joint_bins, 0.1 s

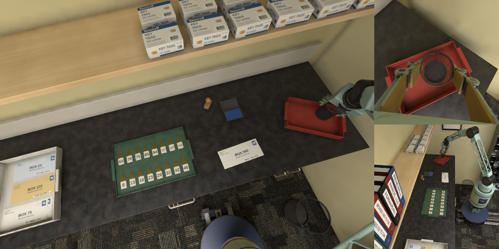R joints 134 34 90 -16 32 -150, -666 -655 1052, -39 -20 -90, -46 89 0, 77. Torso joints 41. Camera 142 -433 1900, -6 -39 -92, -96 28 -6

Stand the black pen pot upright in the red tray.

128 129 129 127 126 129 95 128
